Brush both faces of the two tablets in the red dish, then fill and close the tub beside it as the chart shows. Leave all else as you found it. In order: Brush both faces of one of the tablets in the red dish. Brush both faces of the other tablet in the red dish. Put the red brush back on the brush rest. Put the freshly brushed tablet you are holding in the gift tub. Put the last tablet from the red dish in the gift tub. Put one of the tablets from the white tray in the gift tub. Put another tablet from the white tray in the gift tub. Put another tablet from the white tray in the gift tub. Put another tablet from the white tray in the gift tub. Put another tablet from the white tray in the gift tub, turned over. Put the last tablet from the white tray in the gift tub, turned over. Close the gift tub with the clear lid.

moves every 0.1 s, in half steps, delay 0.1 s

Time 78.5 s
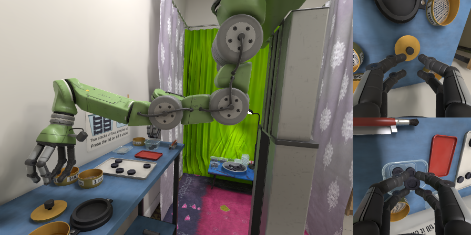C508 R465566495492594467477466409009t519488646i518513646m482513646r482487646e539513480 L412561360493594468477467408021t518519646i518481646m482481646r482519646e493513374

R499540484i501495499m501495498r501505498
R499528488i501496499m501495498r501505498
R501516494i501496499m501495498r501504499
R502508496t499502499i501498499m501497499r501502499
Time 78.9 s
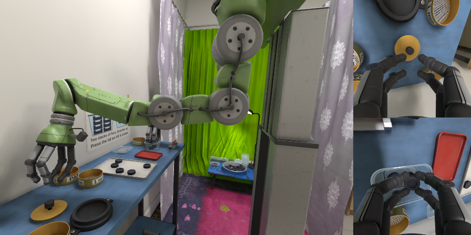C508 R464575492492594467477467409009t519488646i518513646m482513646r482487646e539517478 L412561360493594468477467408021t518519646i518481646m482481646r482519646e493513374

R501504498t500499500i500499500m500499500r500500501
Ri500501500m500501500r500499500
Rt500498500i500502500m500502500r500498500
Rt500498500i500503500m500503500r500498500
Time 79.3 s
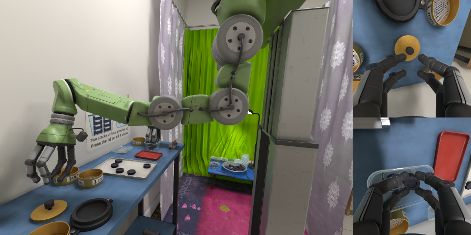C508 R464576491492594467477466409011t519486646i518513646m482513646r482486646e539518478 L412561360493594468477467408021t518519646i518481646m482481646r482519646e493513374

Rt500497500i500503500m500503500r500497500
Rt500497500i500504500m500504500r500497500
Rm500502500
Rt500498500m500502500
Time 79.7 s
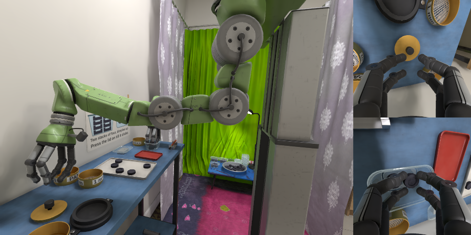C508 R464576491492594467477467409017t519483646i518517647m482517646r482483646e539518478 L412561360493594468477467408021t518519646i518481646m482481646r482519646e493513374

Rt500497500i500502500m500502500r500498500
Ri500502500r500498500
Rm500502500
hold
Rr500499500
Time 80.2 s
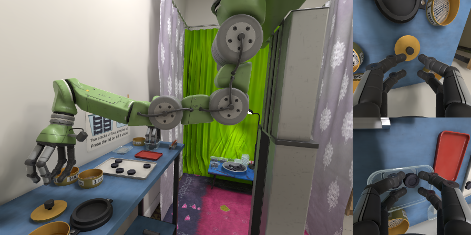C508 R464576491492594468476467409024t519480646i518520647m482520646r482480646e539518478 L412561360493594468477467408021t518519646i518481646m482481646r482519646e493513374

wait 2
R503484499
R502468496
R494448484502500501500
R487436467504496500500
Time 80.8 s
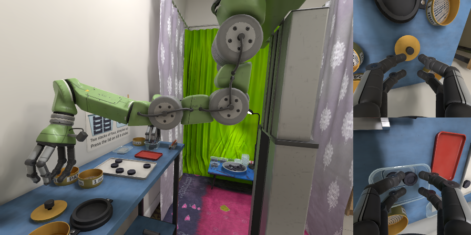C508 R464573491492594468476467409025t519480646i518520647m482520646r482480646e539516478 L412561360493594468477467408021t518519646i518481646m482481646r482519646e493513374

R475438446509494500500
R464448427512492499500
R457468415512490497500
R455486409512490497500
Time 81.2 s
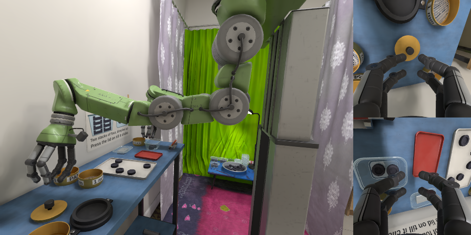C508 R459560480493596473480473406025t519480646i518520647m482520646r482480646e537510475 L413561360493594468477467408021t518519646i518481646m482481646r482519646e493513374

R456496408512490497500
R455496405513490500500
R455498405513490500500
R456498408513490500500 L503498499
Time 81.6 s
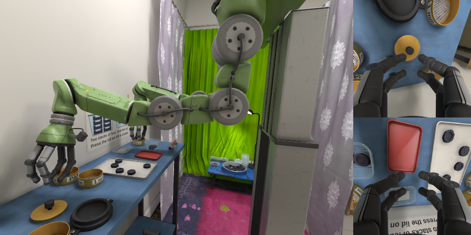C508 R449559460497599483487483402025t519480646i518520647m482520646r482480646e527508467 L412561360493594468477467408021t518519646i518481646m482481646r482519646e493513374

R456500408513490500500
R457506410512492499500
R458522416511492501500
R463536425511492501500
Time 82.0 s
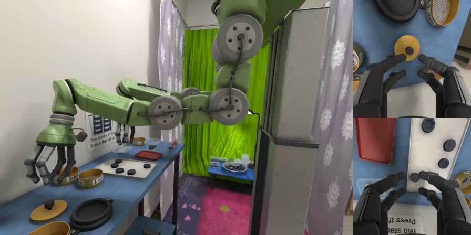C508 R439559440500600494494494400025t519480646i518520647m482520646r482480646e515504457 L412561359493594468477467408021t518519646i518481646m482481646r482519646e493513374

R474536443508494502500
R485526466504496502500
R495516487
hold
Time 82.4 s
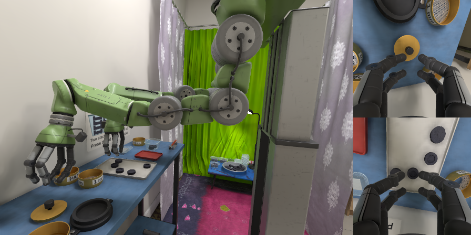C508 R432567427500600500499500400025t519480646i518520647m482520646r482480646e507502449 L412561359493595468477467408021t518519646i518481646m482481646r482519646e493514374

hold
hold
hold
hold
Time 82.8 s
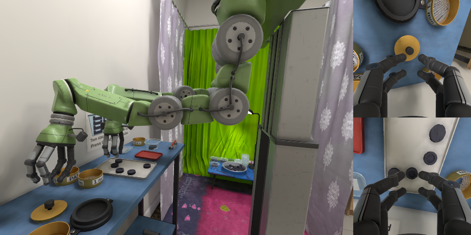C508 R432567427500600500499500400025t519480646i518520647m482520646r482480646e507503449 L412561359493595468477467408021t518519646i518481646m482481646r482519646e493513374

hold
R503498504
hold
hold
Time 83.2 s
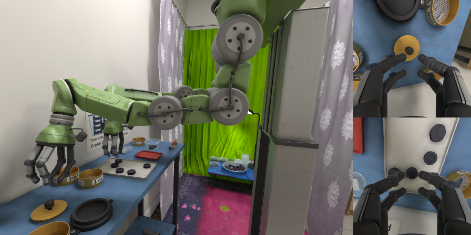C508 R432567427500600500499500400025t519480646i518520647m482520646r482480646e507503449 L412561359493595468477467408021t518519646i518481646m482481646r482519646e493513374

hold
R504510502
R504522502
R504536502
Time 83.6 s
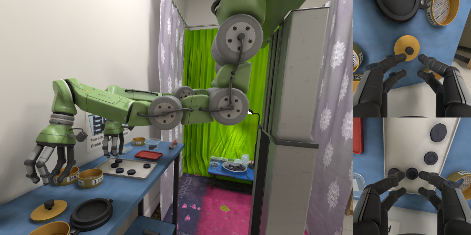C508 R432569427500600500499500400025t519480646i518520647m482520646r482480646e507503449 L412561359493595468477467408021t518519646i518481646m482481646r482519646e493513374

R504542502
R504538502
R502528501t499502500i500497500m500498500r500502500
R502518501500500500500t499504500i500495500m500496500r500504500
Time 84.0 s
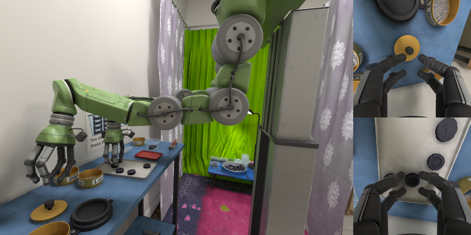C508 R432577427500600500499500400025t519480646i518520647m482520646r482480646e507507449 L412561359493595468477467408021t518519646i518481646m482481646r482519646e493513374

R504510502m500496500r500504500
R502504501t500504500i500495500m500496500r500504500
Rt500504500i500495500m500496500r500504500
Rt500504500m500496500r500504500
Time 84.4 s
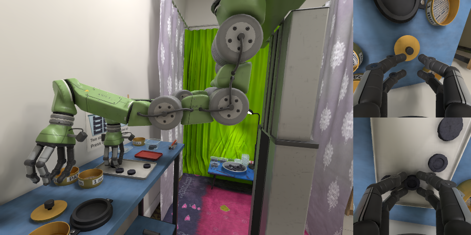C508 R432580427500600500499500400015t518484646i518515647m482516646r482484646e506508449 L412561359493595468477467408021t518519646i518481646m482481646r482519646e493513374

Rt500501500i500497499m500497499r500503499
Rt500503498i500494497m500494497r500506497
hold
Rm500496498r500504498
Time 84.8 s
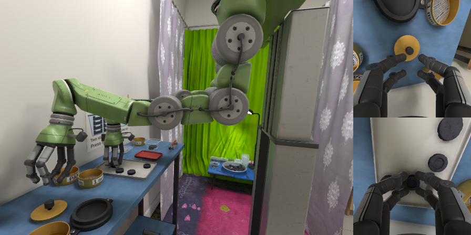C508 R432580427500600500499500400010t518486646i518513646m482514646r482486646e506508449 L412561359493595468477467408021t518519646i518481646m482481646r482519646e493513374

Ri500497499m500497499
hold
hold
R504484502
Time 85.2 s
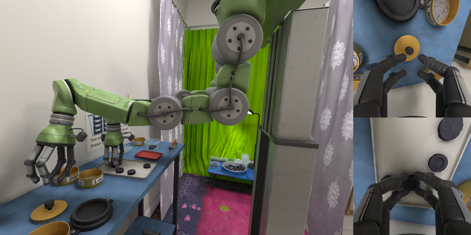C508 R432580427500600500499500400010t518486645i518512646m482513645r482486645e506508449 L412561359493595468477467408021t518519646i518481646m482481646r482519646e493513374

R503466504
R506446510502500501500
R515432520503502499500
R527438546505504498500
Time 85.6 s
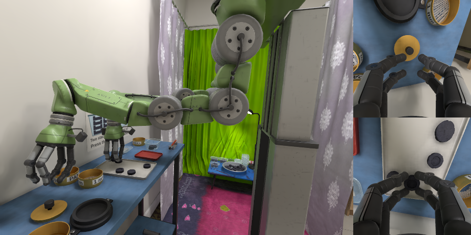C508 R433571428500600501499501400010t518486645i518512646m482513645r482486645e507506449 L412561359493595468477467408021t518519646i518481646m482481646r482519646e493513374

R537454571510508498500
R545476586510510498500
R550490595510510498500
R552498600512510497500
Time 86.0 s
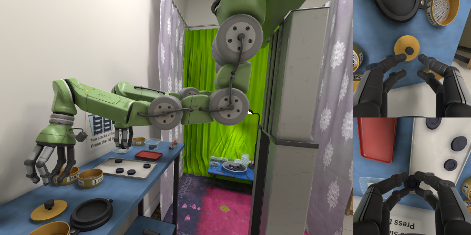C508 R440563444500600507493506400010t518486645i518512646m482513645r482486645e515504454 L412561359493595468477467408021t518519646i518481646m482481646r482519646e493513374

R551500598513510495500
R551502598513510495500
R550500599512510497500
R550500599512510497500
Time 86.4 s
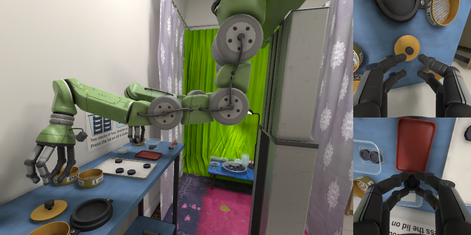C508 R451563465503599515486515402010t518486645i518512646m482513645r482486645e525507461 L412561359493595468477467408021t518519646i518481646m482481646r482519646e493513374

R551500598512510497500
R552498596512510497500
R548496590512510497500
R538496569510508498500
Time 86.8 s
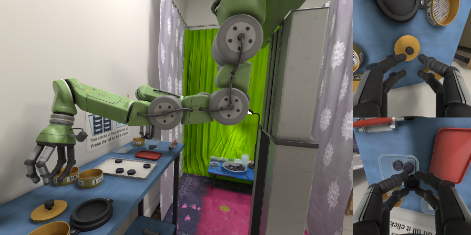C508 R461563486505597523479523405010t518486645i518512646m482513645r482486645e534510467 L412561359493595468477467408021t518519646i518481646m482481646r482519646e493513374

R524496547507504499500
R511496523504502500500
R505498507
hold
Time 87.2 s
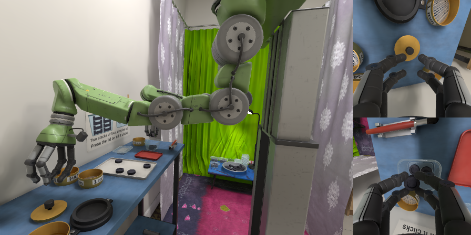C508 R465562495506596527476527407010t518486645i518512646m482513645r482486645e537511469 L412561359493595468477467408021t518519646i518481646m482481646r482519646e493513374

hold
hold
hold
R502508501
R503520504
